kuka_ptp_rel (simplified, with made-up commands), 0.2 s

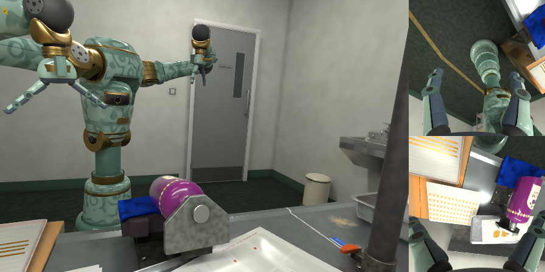R joints 28 88 -15 106 96 -99 -49, 307 -381 310, 0 8 -100, 40 91 7, 83, tips 0 -73 79, 0 73 80. L joints 112 51 -80 120 -66 105 -17, 305 140 411, 0 0 -100, 0 -100 0, 83, tips 0 50 96, 0 -49 97. Torso joints 455. Camera 718 -652 357, -42 89 -16, 90 44 6

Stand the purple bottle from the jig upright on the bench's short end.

R: PTP_REL {A1 16.09, A2 -6.04, A3 -18.89, A4 0.79, A5 -4.51, A6 1.76, A7 11.01}
L: PTP_REL {A1 0.74, A2 -0.07, A3 -0.30, A4 -0.26, A5 0.44, A6 0.04, A7 -0.11}
SET_torso({t1 -2.5})
